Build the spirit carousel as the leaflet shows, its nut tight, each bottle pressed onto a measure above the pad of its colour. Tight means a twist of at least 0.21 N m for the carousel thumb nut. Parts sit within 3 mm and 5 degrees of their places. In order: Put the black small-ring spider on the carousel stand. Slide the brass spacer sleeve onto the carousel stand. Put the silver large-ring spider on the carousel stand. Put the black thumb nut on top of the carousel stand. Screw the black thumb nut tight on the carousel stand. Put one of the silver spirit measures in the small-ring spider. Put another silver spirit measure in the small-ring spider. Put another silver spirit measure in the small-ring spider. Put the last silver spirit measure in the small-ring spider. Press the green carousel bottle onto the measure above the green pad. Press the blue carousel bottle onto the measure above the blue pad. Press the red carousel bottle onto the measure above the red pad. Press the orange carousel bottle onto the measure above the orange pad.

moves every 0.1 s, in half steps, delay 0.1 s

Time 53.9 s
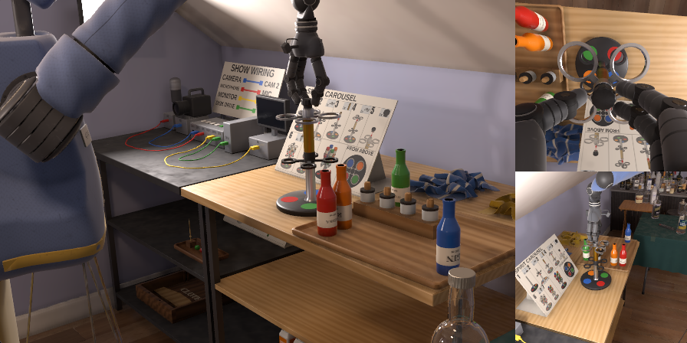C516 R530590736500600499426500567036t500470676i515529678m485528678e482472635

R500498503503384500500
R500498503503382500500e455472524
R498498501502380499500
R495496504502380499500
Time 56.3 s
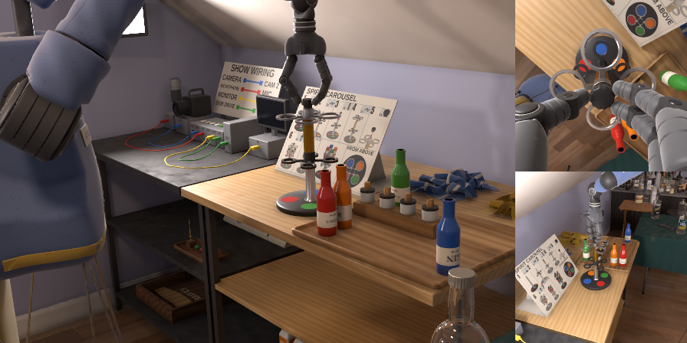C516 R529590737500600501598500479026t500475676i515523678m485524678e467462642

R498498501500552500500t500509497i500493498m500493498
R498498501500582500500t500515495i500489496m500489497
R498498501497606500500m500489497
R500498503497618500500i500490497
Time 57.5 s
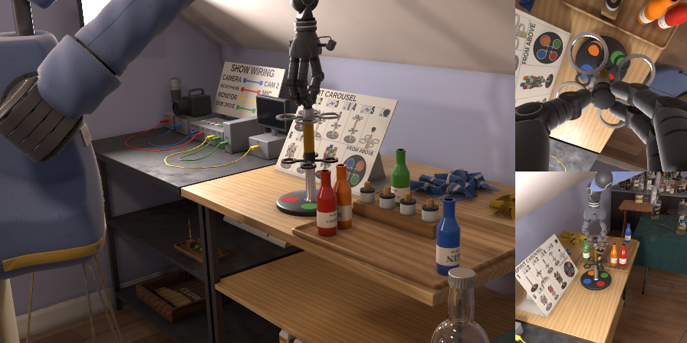C516 R530590737500600500429500429023t500477676i515521678m485523678e492481632

R499500498497610500500t500507498
R497498500497608500500t500508498e528538501
R497498500499606498500i500493498m500492497
R496498498499606498500t500508497m500493498
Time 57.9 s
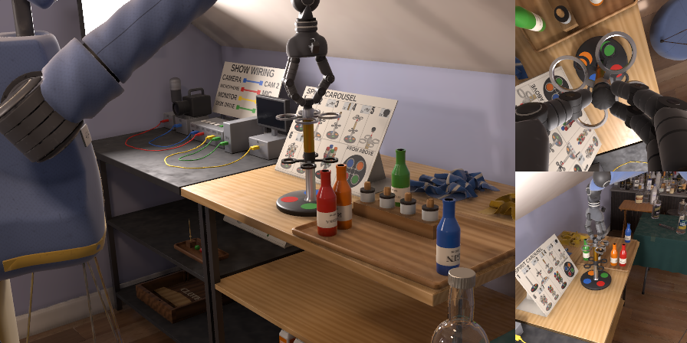C516 R530590737500600500400500501023t500477676i515522677m485523678e499488631

R496500498498604501500i500494498e526536501
R497500500498604501500
R497498500500604500500
R494498499499604498500
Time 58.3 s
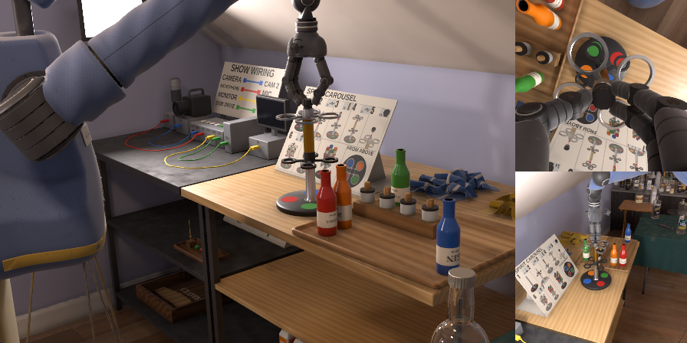C516 R530590736500600500428500570023t500477676i515522678m485523678e504495629

R496498498497604500500e515530504
R496500501498602501500e509520506
R496498501500600500500e507512502
R496498501499600498500i500493498e502508503
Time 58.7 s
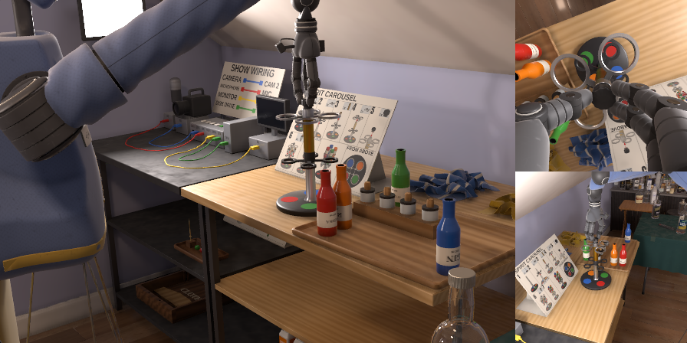C516 R529590736499600500494500600023t500477676i515522677m485523678e507499629

R496498501499600498500m500492497e501506504
R497498502500600500500e501504504
R497498502500600500500t500508497m500492498e502504503
R497498500500594500500e496494505
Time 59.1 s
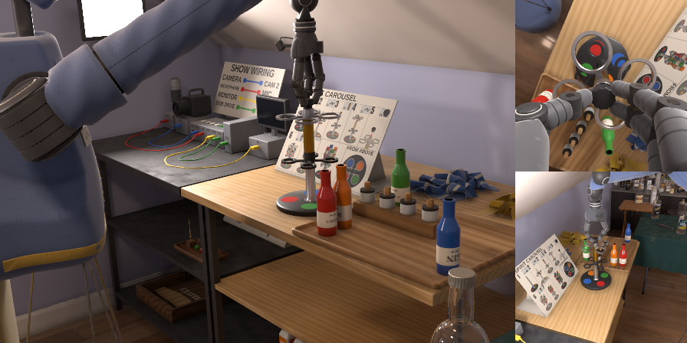C516 R529590736500600501562500579023t500477676i515521677m485522677e507500629

R497498500500582500500e483474508
R497498500500558500500e478468504
R497498500500530500500
hold
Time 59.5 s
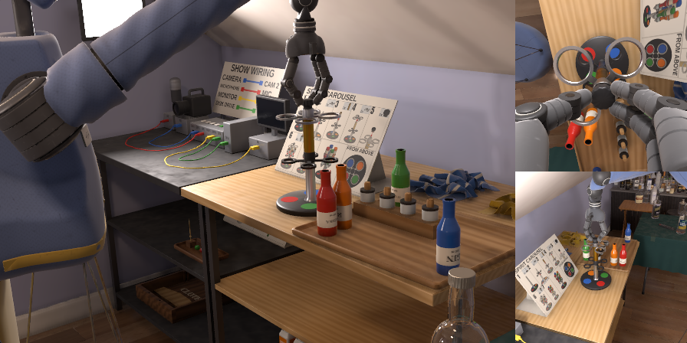C516 R529590737500600500592500538023t500477676i515521677m485522678e504495629

hold
Rt500507498i500495499m500494498e494492505
R497498500500492500500t500503499i500498499m500498499
R497498500500470500500t500499500i500501500m500501500e488484507
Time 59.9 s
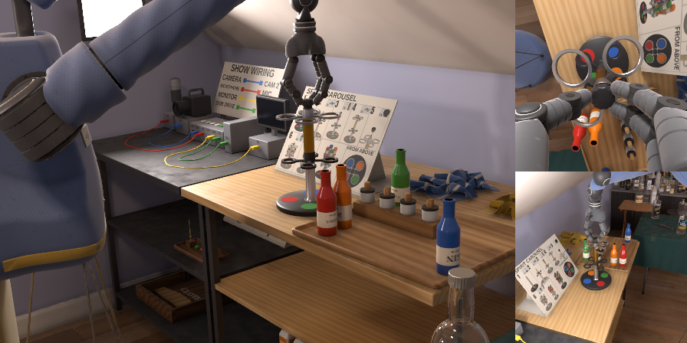C516 R529590737500600501593500537023t500477676i515521678m485522678e503493629

R499498498500446500500t500498500i500502500m500502500
R499498498500420500500t500497500i500503500m500503500e480476507
R497498500500402500500t500496500i500503500m500504500
R498498501502394499500t500497500e473468510
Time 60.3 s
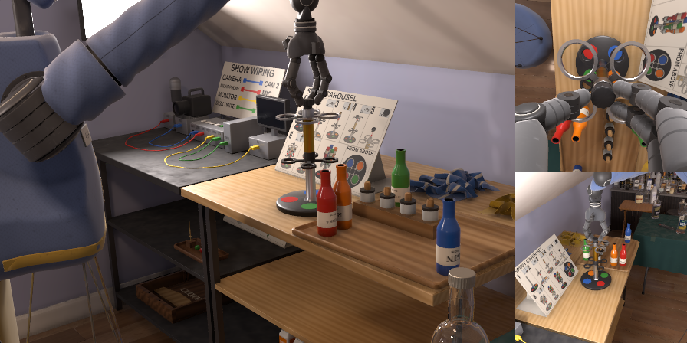C516 R529590736499600500569500573029t500474676i515525678m485525678e499488630

R498498501500392500500i500502500m500503500
R500496500500392500500t500499500i500502500e468468514
R500496503501392502500t500499500i500502500
R501496502503390500500e465466514
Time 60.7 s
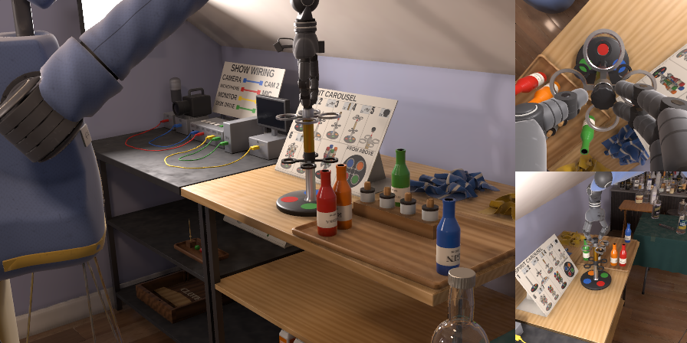C516 R529590736499600500497500600034t500471676i515528678m485528678e492480632

R500498500502388499500t500499500m500501500
R498496501502386499500
R498498504500386500500e457470522
R499498506500386500500
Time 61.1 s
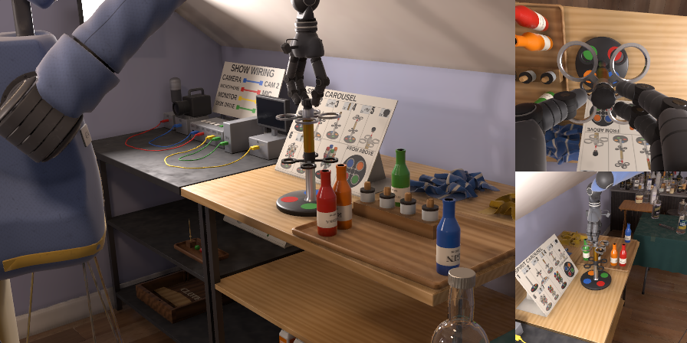C516 R530590736500600499425500567036t500470676i515528678m485529678e483472635

R498498504502384499500
R497496502503382500500e457474522
R498496501503380500500
R497498502502380499500
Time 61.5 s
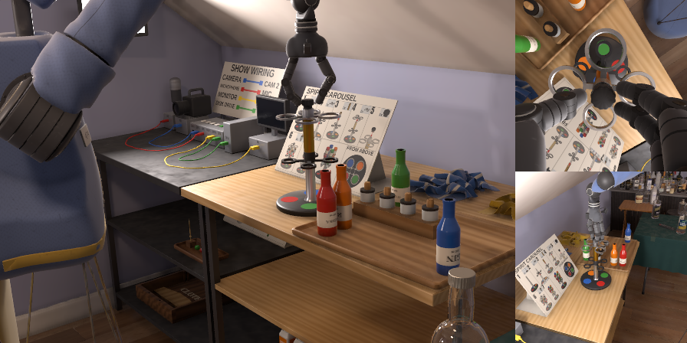C516 R530590737500600499401500488036t500470676i515529678m485529678e472466640

R497498502502380499500
R495498504500384500500
R495496504501396502500e479492518
R494496502503408500500e493498508
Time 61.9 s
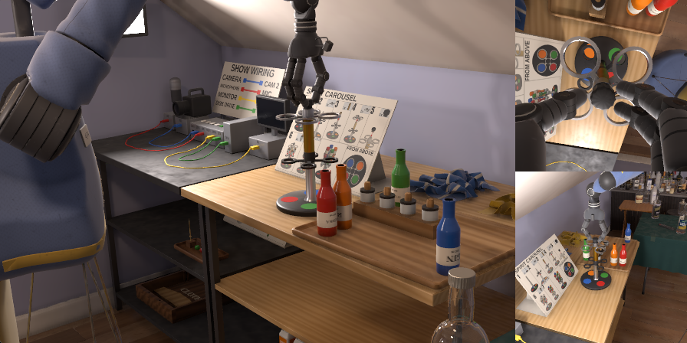C516 R530590737501600499443499418036t500470676i515529678m485529678e464462645

R497498500503414500500e504502499
R496500498500414500500e510508497
R497496500500414500500e507504500
R496498501502414499500e506504501
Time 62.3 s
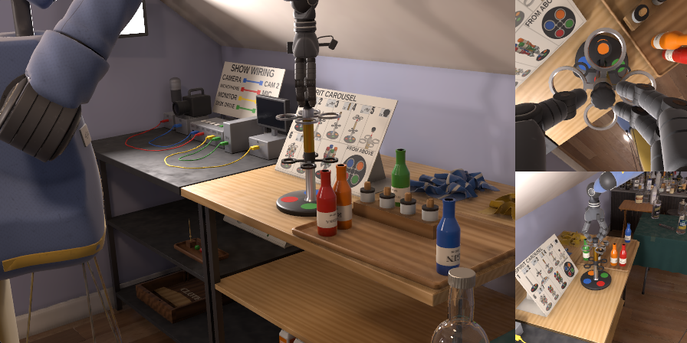C516 R529590737500600500503500400036t500470676i515529678m485529678e464462645

R496498501502414499500e501502502
R496498501500414500500e501504504
R497496500500416500500e504504502
R497496500500416500500e502504503
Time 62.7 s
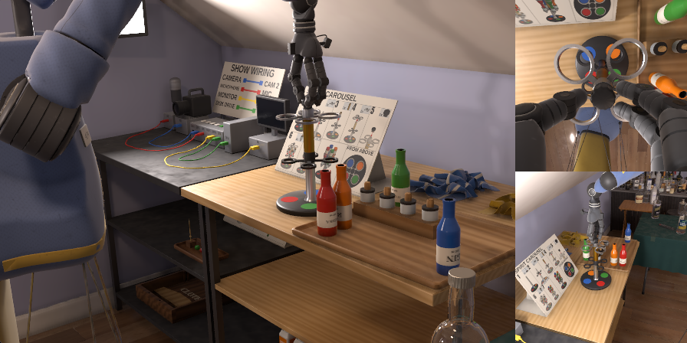C516 R529590737500600500561500421036t500470676i515529678m485529678e463461645

R496498498500416500500e504504502
R496498498500422500500e512506496
R497498500500432500500t500502500i500497500m500498500e523510490
R497498500500458500500t500504500i500495500m500496500e524512492
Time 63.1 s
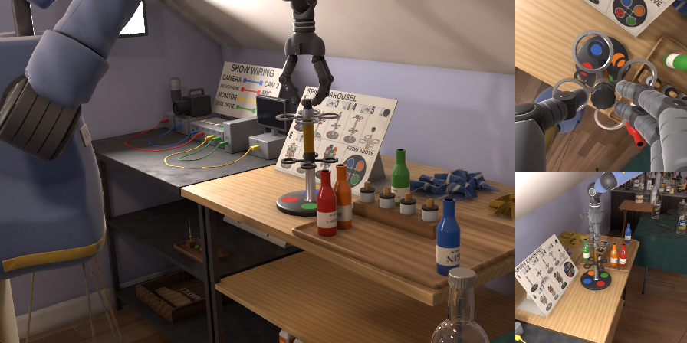C516 R529590737500600500594500467036t500470676i515528678m485529678e465462643

R497498500500484500500
Rt500504500i500496500m500496500
R497496502500504500500t500504500i500497500m500496500
R497498502500524500500m500496500
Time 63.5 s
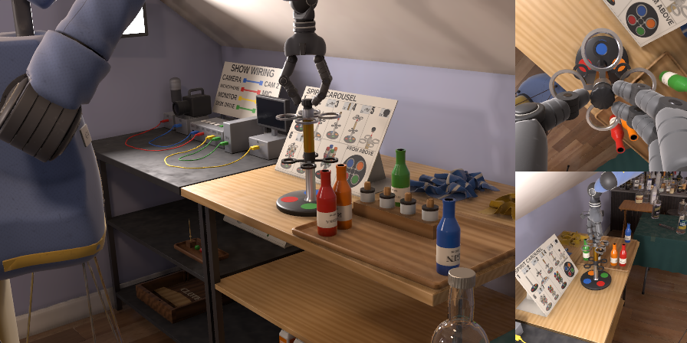C516 R529590737500600501598500479027t500475676i515523678m485524678e466462642

R498498501500552500500t500504499i500496499m500497499
R498498501500582500500t500510496i500491497m500491497
R498498501500606500500t500513495i500489496m500489496
R498498501497618500500t500511496i500491497m500491497
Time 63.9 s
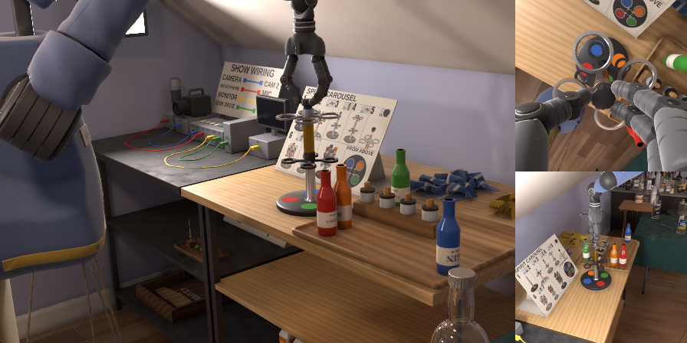C516 R529590737500600501580500440023t500477676i515522678m485523677e473465639

R498498501497620500500t500511496i500490497
R498498501497620500500i500491498m500492498
R500498500500620500500
R500498500500618500500t500510497i500492498
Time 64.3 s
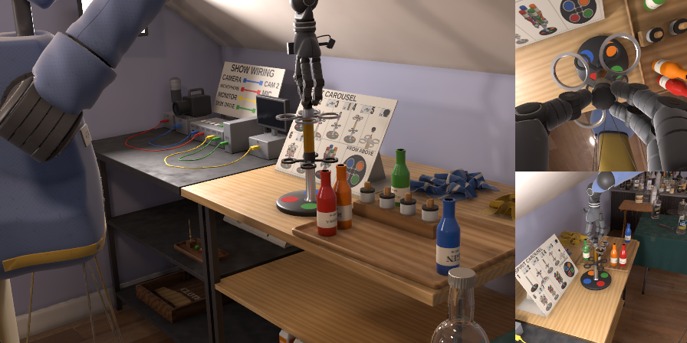C516 R529590737500600500505500400022t500477676i515521678m485522677e483473635

R500498500497616500500m500493498
R498498501497614500500t500509497i500493498
R497500500497614500500t500508497i500494498m500494498
R497500500500612500500
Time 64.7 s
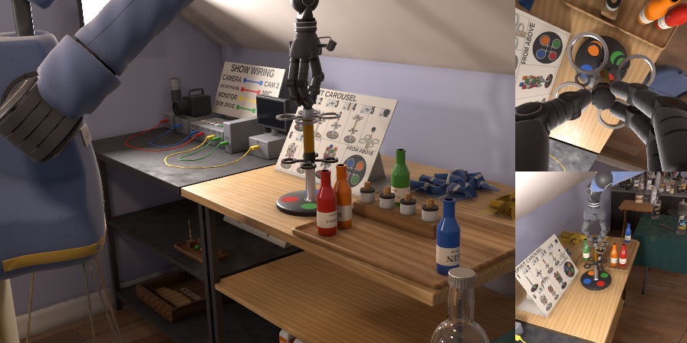C516 R530590737500600500429500429023t500477676i515521678m485522678e492481633

R499498498500610500500t500508498e536542498
R499498498498608501500
R497500500497606500500t500507498i500494498
R497500500497606500500m500494498e525538504
